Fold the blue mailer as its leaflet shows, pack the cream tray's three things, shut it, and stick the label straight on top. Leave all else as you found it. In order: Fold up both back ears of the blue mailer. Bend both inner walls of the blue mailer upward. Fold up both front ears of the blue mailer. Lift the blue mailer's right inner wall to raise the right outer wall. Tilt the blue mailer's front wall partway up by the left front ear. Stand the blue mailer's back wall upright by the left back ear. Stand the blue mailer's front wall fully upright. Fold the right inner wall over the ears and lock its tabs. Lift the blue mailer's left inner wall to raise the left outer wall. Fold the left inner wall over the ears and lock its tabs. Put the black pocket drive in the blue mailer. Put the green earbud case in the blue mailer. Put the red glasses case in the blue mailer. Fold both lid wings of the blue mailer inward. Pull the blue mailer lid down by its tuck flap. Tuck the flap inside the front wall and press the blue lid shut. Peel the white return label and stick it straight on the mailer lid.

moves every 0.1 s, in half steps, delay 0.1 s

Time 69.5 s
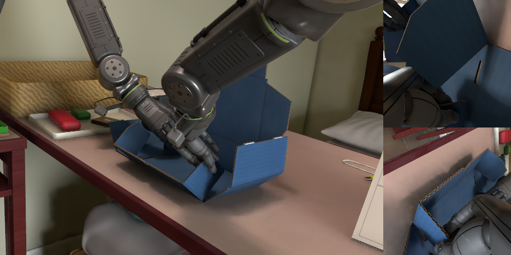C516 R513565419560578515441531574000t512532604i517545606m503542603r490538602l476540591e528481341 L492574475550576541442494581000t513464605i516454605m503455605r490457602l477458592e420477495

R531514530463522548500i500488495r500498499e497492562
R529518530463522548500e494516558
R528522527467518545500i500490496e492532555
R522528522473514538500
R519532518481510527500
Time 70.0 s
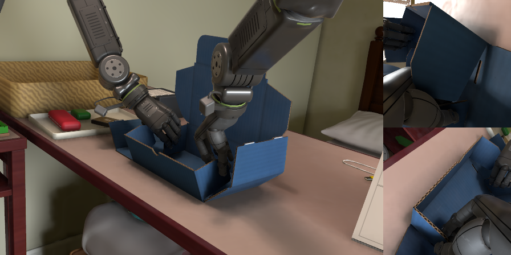C516 R518568425529594484441531574000t512531604i518543605m503543604r489538602l476540591e527481354 L492574475550576541442494581000t513464605i516454605m503455605r490457602l477458592e420476495

R516538515487506516500
R512536510
R508528503
Rt503515495i499494498m500498499
L500504498
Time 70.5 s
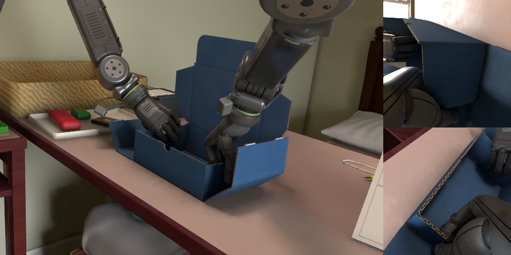C516 R520572427519595476440530574000t511530604i518541605m503543604r490536601l477540591e526486359 L492574476550576541442494581000t513464605i516454605m503454605r490457602l477458592e420477495

Rr500501501 L500504498
hold
hold
R503514494 L500504498505502495500t504480492i501514494l499500500e493512503
L499504496512504490500t505473486i500518491m501505498
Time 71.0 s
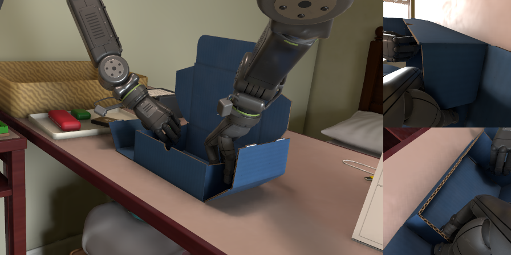C516 R520573428519595476440530574000t512530604i518541605m503542603r490536601l477540591e526486359 L492574476550576541442494581000t513464605i516454605m503454605r490457602l477458592e420477495

L499506494520506481500t505472485r501505498l501501500e489528504
Rt504516494r499502501 L497508491525506476500t504471485
L497508493525506476500e483542505
L497506493520506479500e483536505
L499506494515504486500
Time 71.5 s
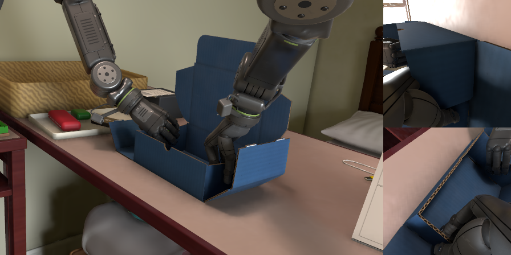C516 R520573428519595476440530574000t512530604i518541605m503542603r490536601l477540591e526486359 L492573475561562549443491582000t514464605i519454605m504455605r490458602l477458592e417482496

L497508495
Lt502469482i497516492m500507496r500503499
hold
hold
hold
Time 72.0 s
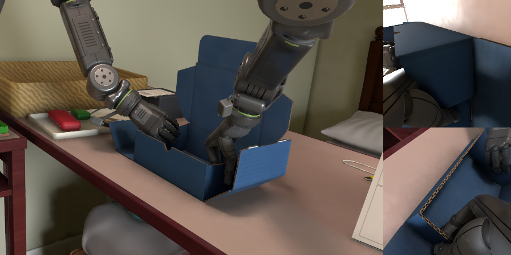C516 R521573427519595476441530575000t512530604i518541605m503542603r490537601l477540591e526486359 L493573475563559551444490582000t515464605i522454605m504456604r490458602l477459592e417482496

hold
Rt502508498i499497499r500501501
Rt500499500i500499500m500499500r500499500
Ri500501500m500501500r500501500l500501500
Rt500499499i500502500m500503500r500503500l500502500
Rt500499499i501505501m500504500l500503500
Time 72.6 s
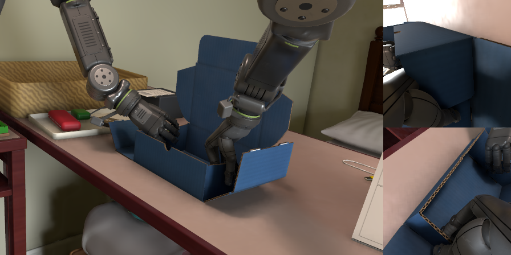C516 R521574428519595476441530574002t512527605i518541605m503542603r490535600l477541591e526487359 L493573475563559551443490582000t515465605i522454605m504456604r490458602l477459592e417482496

Rt500498499i500504500m500504500l500504500
Rt500492500i501514500m500510501r498517502l499512501
Rt500491501i501520499m500512502r499526502l499514501
Rt501494501i499518498m500510502r500519501l500513500
Rt501499500i499508499m500506501
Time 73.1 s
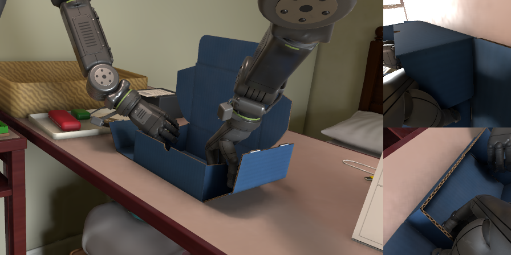C516 R521574427519595476441531574023t512520604i519555605m503555604r489556602l476554592e526487359 L493573475563559551444490582000t515465605i522454605m503456604r490458602l477459592e417482496

Rr501501500l501505500
Rt500501500i500498501r500499500
Rl500502500
hold
R496492501
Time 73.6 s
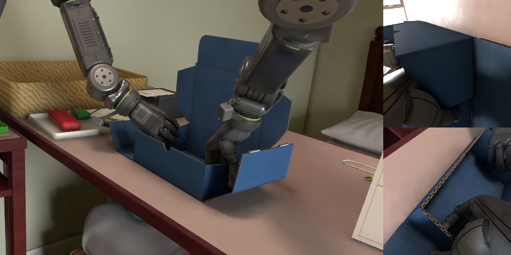C516 R521574427519595476441531574026t513520604i518559605m503559605r489559602l477561592e526487359 L493573475563559551444490582000t515465605i522454605m503456604r490458602l477459592e417482496

R491476504
R486458508
R484446511
R482432511506502501500e505460493
R478416508514508501500
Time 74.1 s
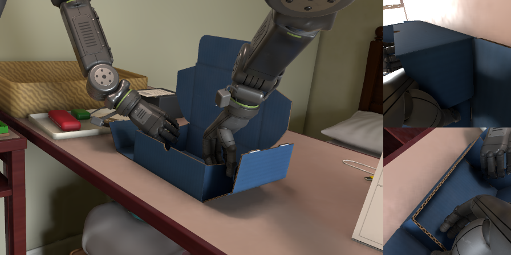C516 R519567428519595476441530575026t513520604i518559605m503559605r489559602l477561592e526482358 L493573475563559551444490582000t515465605i522454605m503456604r490458602l477459592e417482496

R478402500526514503500
R479394492536520504500
R485398479542526506500
R494412466548532507500e500470378
R497432461546532506500
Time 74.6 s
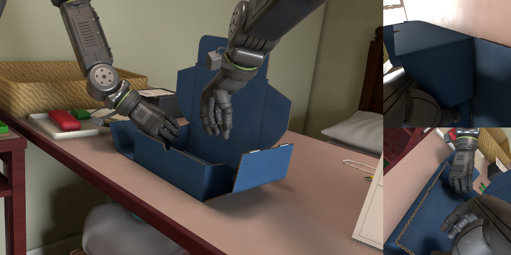C516 R516547427516599497452510587026t513520604i518559605m503559605r489559602l477561592e528473341 L493573475563559551444490582000t515465605i522454605m503456604r490458602l477459592e417482496

R499452463539528507500
R499468473528518505500
R499482486515510505500
hold
hold
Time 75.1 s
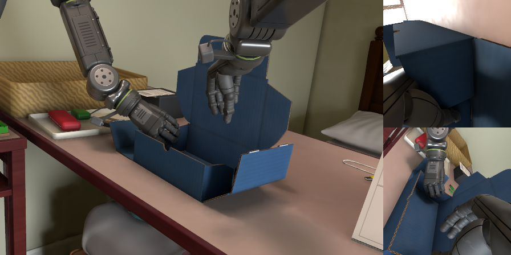C516 R516540423513598514464491593026t513520604i518559605m503559605r489559602l477561592e526472327 L493573475563559551444489582000t515465605i522454605m503456604r490458602l477459592e417482496

hold
hold
R513500482507502507500t500495500i500505500m500506500r500505500l500505500
R533500463516504515500t500490500i500510500m500510500r500510500l500510500
R560500438528506527500
R580502419536508535500
